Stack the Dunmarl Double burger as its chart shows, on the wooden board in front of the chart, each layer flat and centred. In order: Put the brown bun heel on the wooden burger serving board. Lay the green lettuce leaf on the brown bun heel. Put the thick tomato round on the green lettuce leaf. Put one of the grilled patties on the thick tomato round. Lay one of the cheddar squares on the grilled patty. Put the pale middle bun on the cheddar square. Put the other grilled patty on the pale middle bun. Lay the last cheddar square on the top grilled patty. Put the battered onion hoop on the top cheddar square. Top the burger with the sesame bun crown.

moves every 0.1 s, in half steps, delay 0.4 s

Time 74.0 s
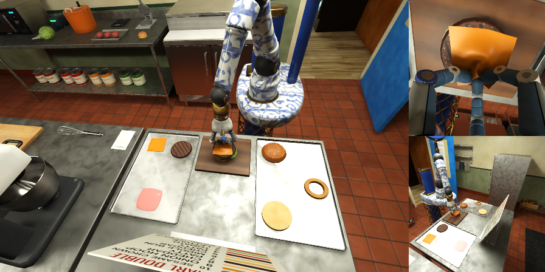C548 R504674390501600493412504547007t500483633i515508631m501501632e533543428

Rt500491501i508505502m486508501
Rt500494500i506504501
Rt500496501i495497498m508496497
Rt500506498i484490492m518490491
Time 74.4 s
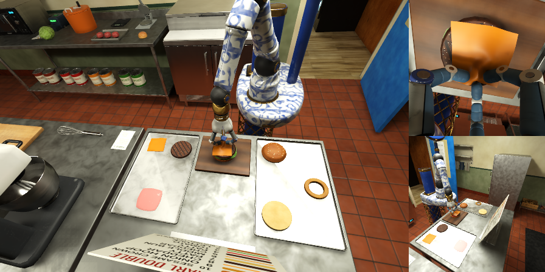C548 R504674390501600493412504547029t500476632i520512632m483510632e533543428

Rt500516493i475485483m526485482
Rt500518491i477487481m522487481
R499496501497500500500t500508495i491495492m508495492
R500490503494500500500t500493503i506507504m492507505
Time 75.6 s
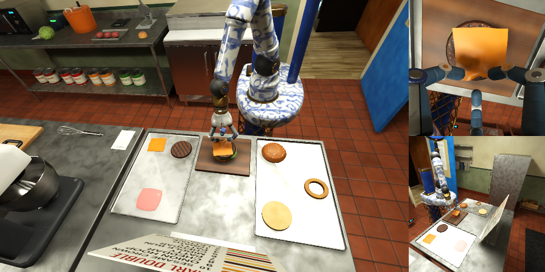C548 R504667391501597477412511546042t500471632i525514633m475514633e536539439

R499478501486500499500
R500484500489500499500
hold
R500498500
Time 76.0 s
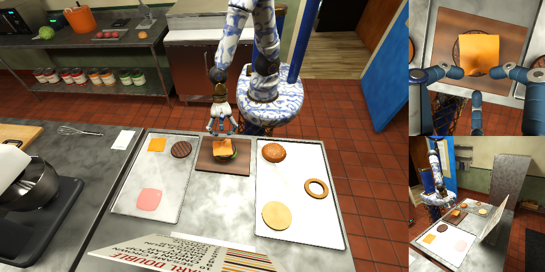C548 R504660392501592461412520544043t500470633i526514633m474515632e541537447

hold
hold
hold
B499507500
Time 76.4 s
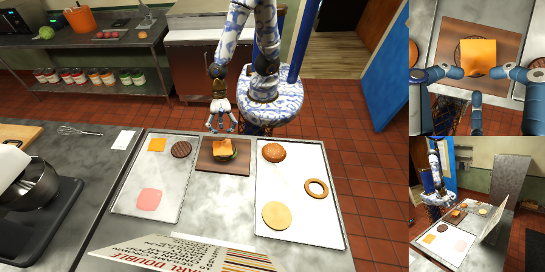C548 R504657391501590456412522543043t500470633i526514633m474515632e543536448

B497517500
B495527500
B493532500
B494531500
B495524500
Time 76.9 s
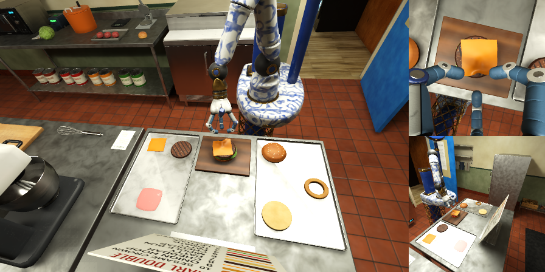C548 R507658391501590456412522543043t500470633i526514633m474515632e546536448

B498512500
hold
hold
hold
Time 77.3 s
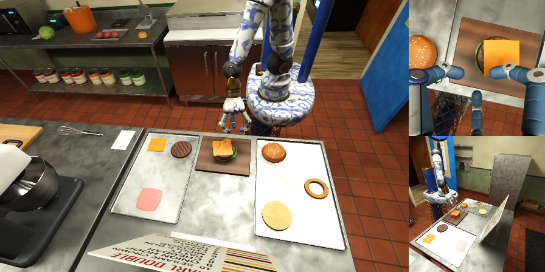C548 R520657391501590456412522543043t500470633i526514633m474515632e558536448

hold
hold
R507500480499502501500
R515500460497504503500t500495503i505503504m495503504
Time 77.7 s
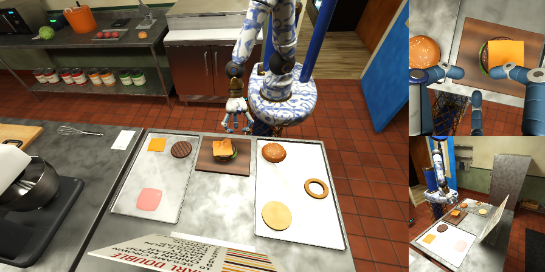C548 R520657391501590456412522543043t500470633i526514633m474515632e559536448

R521500437496506504500t500492508i510506511m490506511
R526500422493510507500t500486513i510506511m487508513
R534500410491510508500i510506509
R536500403491510508500
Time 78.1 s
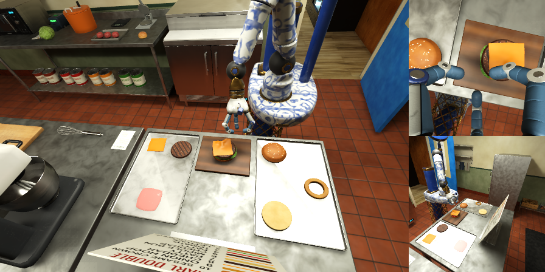C548 R522658387500589455413522544045t500469633i527515634m474515633e559536447

R533504405493510507500e440520479
R531506409493510507500e409532486
R530504408490512507500t500498500e409542472
R532508401490512507500e423550448
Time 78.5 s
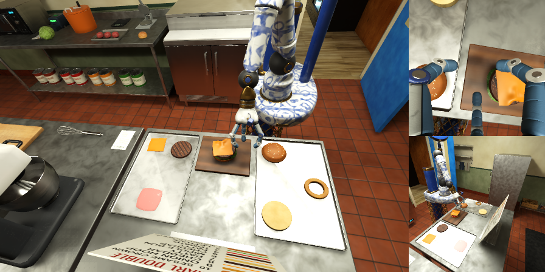C548 R528658368492587451415519549074t500456646i539522646m461523646e555538442

R533514397494510503500e450550427
R532516398503508497500e473546417
R533514397509506492500e478548417
R535514398512504486500e473560422
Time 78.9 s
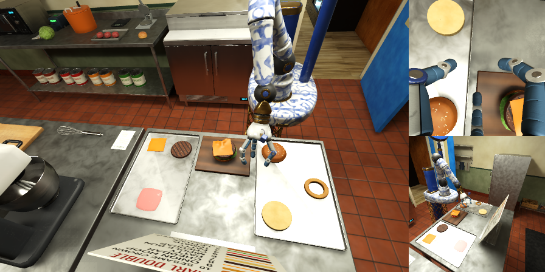C548 R534660349483584448418518554076t500455647i540523646m460523646e538546434

R530514408513502485500
R525512420510502488500
R520508441508502490500
R513506461505502493500
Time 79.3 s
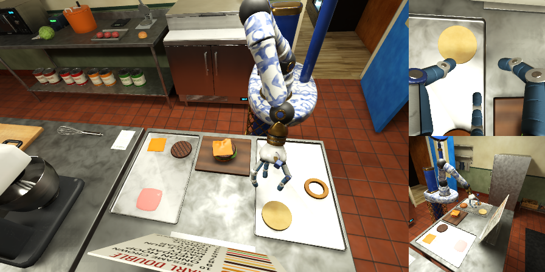C548 R541664327485587454422519559076t500454647i540523646m460523646e532557416

R505504479
hold
R501498499
hold
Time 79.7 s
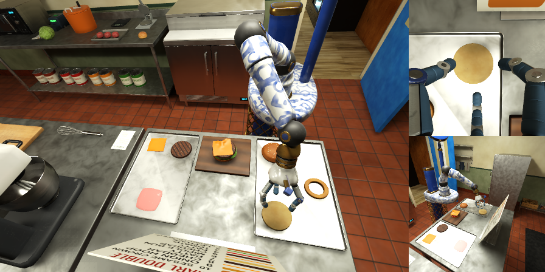C548 R546666314492591460424520562076t500454647i540523646m460523646e529568406

R500500500
hold
hold
hold
